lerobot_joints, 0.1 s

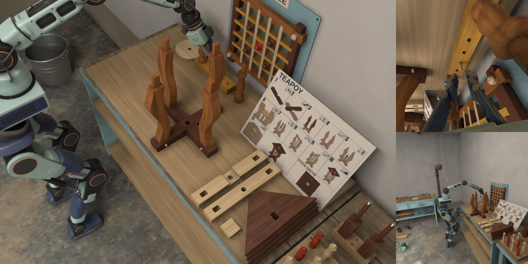R joints 6 66 -9 56 -26 41 69, 751 -239 125, 26 -46 -85, 86 51 -1, 22. Torso joints 349. Base. Camera -38 -1112 1247, 37 46 -81, 79 -61 1
{"j1.pos": 5.6, "j2.pos": 66.5, "j3.pos": -8.8, "j4.pos": 55.6, "j5.pos": -26.0, "j6.pos": 41.2, "j7.pos": 68.7, "grip.pos": 16, "t1.pos": 349.3, "forward.pos": 0.0, "left.pos": 0.0, "turn_left.pos": 0.0}

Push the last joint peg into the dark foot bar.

{"j1.pos": 5.7, "j2.pos": 66.4, "j3.pos": -8.9, "j4.pos": 56.0, "j5.pos": -26.0, "j6.pos": 40.8, "j7.pos": 68.8, "grip.pos": 16, "t1.pos": 349.3, "forward.pos": 0.0, "left.pos": 0.0, "turn_left.pos": 0.0}
